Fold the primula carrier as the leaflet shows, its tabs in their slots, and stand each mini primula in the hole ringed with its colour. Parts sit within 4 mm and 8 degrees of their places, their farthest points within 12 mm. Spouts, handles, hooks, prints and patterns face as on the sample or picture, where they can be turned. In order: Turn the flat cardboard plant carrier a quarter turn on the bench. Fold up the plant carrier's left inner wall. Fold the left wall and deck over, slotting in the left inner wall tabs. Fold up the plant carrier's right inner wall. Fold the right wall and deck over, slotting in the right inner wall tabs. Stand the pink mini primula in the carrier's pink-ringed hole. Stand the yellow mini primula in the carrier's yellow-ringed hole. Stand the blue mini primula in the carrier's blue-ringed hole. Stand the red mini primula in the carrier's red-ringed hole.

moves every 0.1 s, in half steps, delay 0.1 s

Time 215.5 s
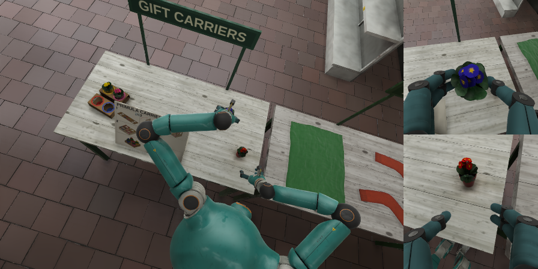C567 R599775305497584554600500505072t500455645i512544647m488544646e659685247 L556713363531578555587500451052t500535645i512466647m488467646e466687324

R498512532
R496522556
R493528576
R492536587
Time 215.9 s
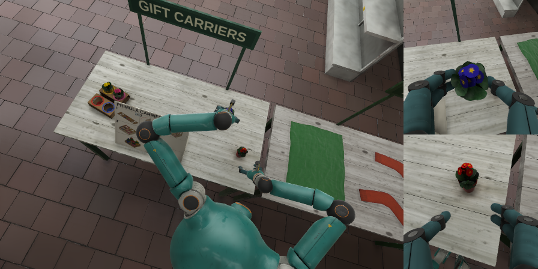C567 R599779317497584554600500505073t500454645i512544647m488545646e656690253 L556713363531578555587500451052t500535645i512466647m488467646e466687324

R491538589e460536543
R494540583e459536540
R497538572
R499532553
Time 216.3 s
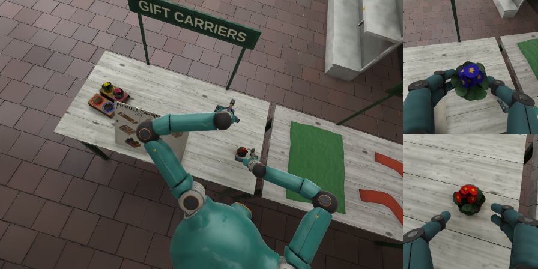C567 R597788335497584554600500505073t500454645i512544647m488545646e647699262 L556713364531578555587500451052t500535645i512466647m488467646e466686324

R499516535
R499508517
hold
hold
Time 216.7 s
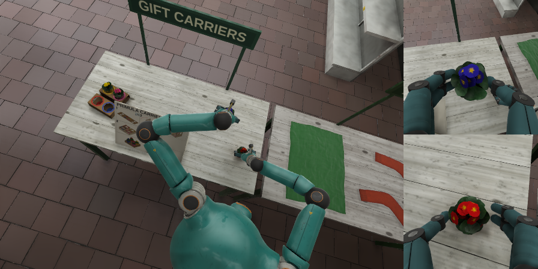C567 R597790340497584554600500505073t500454645i512544647m488545646e645702264 L556713363531578555587500451052t500535645i512466647m488467646e466686324

hold
R500500500t500509500i500492500m500491500
R501500503t500512500i500488500m500488500
Rt500512500i500488500m500488500
Rt500504500i500497500m500497500
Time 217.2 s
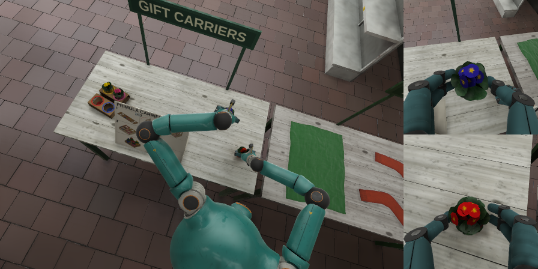C567 R597790340497584554600500505054t500464645i512535647m488535646e645702264 L556713364531578555587500451052t500535645i512466647m488467646e466686324

Rt500503500i500498500m500498500
Rt500506499i500497499m500495499
Rt500508499i500494499m500493499
hold
Rt500509498i500493499m500491499
hold
R500496500 L501500498
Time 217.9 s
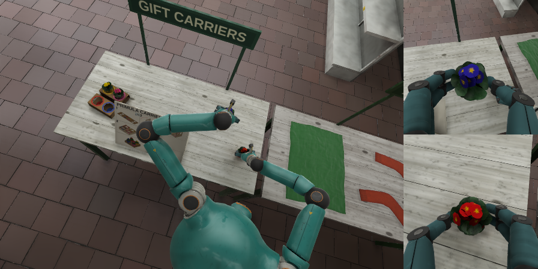C567 R597790340497584554600500505051t500465645i512533646m488535646e645702264 L556713364531578555587500451052t500535645i512466647m488467646e466686324

R500482500 L509500491500502500500
R500464500 L520498481500504500500
R500440500 L536498466501506498500
R504420495500502500500e503442479 L550498455501508498500e532476511
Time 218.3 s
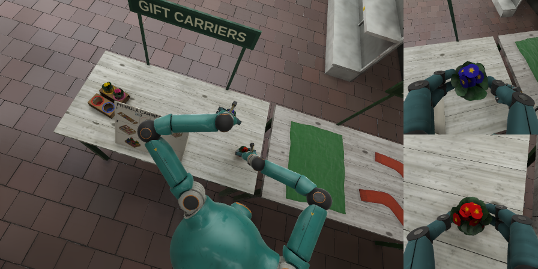C567 R597783340498584554600500505051t500465645i512533646m488534646e646697262 L561713359533578554586500448052t500535645i512466647m488467646e469685325

R519416478500508500500e515436467 L561498447500510500500e542468513
R538424461500512500500e529440456 L565498442500512500500
R553434448500516500500e539444445 L562500443500512500500
R561438440500520500500e543446436 L555498449500510500500
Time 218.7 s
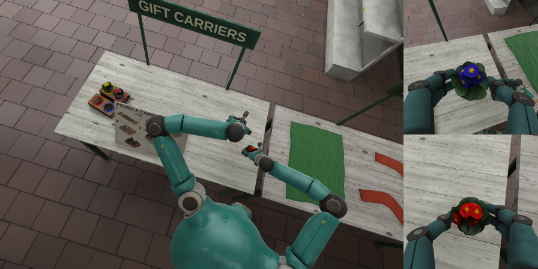C567 R603768334501584555600500498051t500465645i512533646m488534646e649686256 L572713349536578552582500443052t500535645i512466647m488467646e476680328

R562440439500520500500e542454434 L542498462500506500500
R564444440497520501500e541458431 L526502477500504500500
R563438441500520500500e534456423 L511496490
R562442439500520500500e533462421
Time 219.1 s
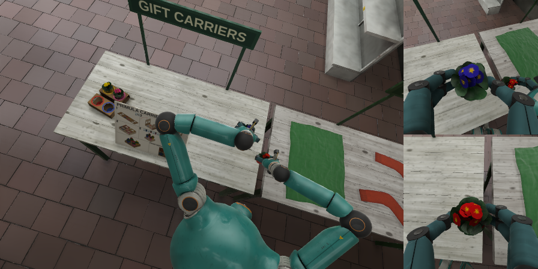C567 R618754321509584554598500483051t500465645i512533646m488534646e659675241 L580712341539577550579500439052t500535645i512466647m488467646e485675329

R563446437498520499500e531470420
R564434440500520500500e523466414
R565442438497520501500
R564440440498520499500 L500502500
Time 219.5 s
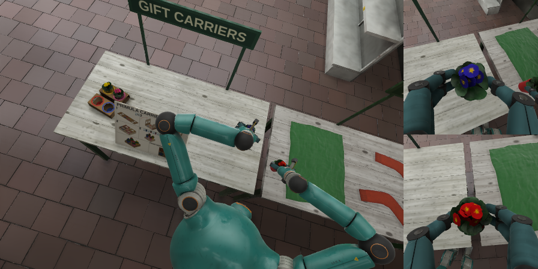C567 R634739305518584552594501466051t500465645i512533646m488534646e667667218 L580713341539577550579500439052t500535645i512466647m488467646e485675329

R564440440498520499500
R564442440500520500500
R563442441500520500500e510498418
R563440441498520499500e505498423
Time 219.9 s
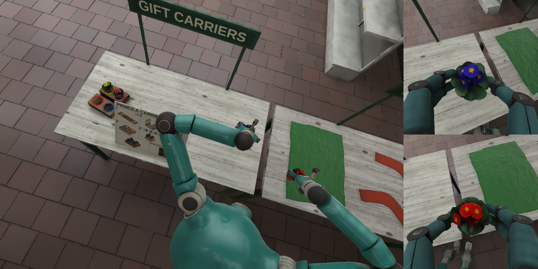C567 R648726291526584548588501452051t500465645i512533646m488534646e670666199 L580713341539577550579500439052t500535645i512466647m488467646e485675329

R560442442498520499500e510512432
R556448447500520500500e514522442
R544462459500514500500
R531472472500510500500
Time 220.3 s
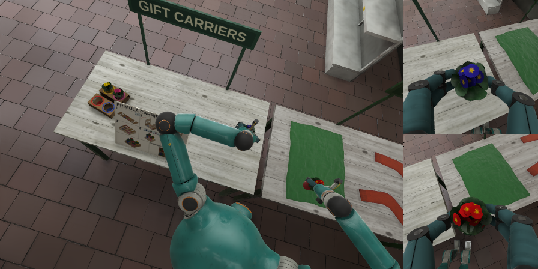C567 R660715280532584544581501441051t500465645i512533646m488534646e672670185 L580713341539577550579500439052t500535645i512466647m488467646e485675329

R515488487
hold
hold
hold
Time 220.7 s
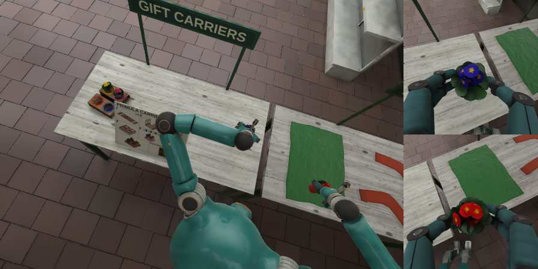C567 R662713278533584543579501439051t500465645i512533646m488534646e673670183 L580713341538577550579500439052t500535645i512466647m488467646e485675329

hold
B497502499
B493506499
B489510498
R494496499 B484514496
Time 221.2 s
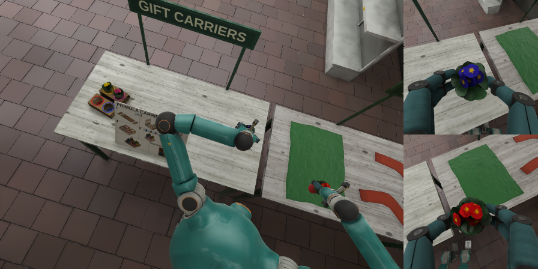C567 R660713277533584543579501439051t500465645i512533646m488534646e669670183 L579713340538578550579500439052t500535645i512466647m488467646e482675329

B479517495
B475521495
B472524494
B468527493
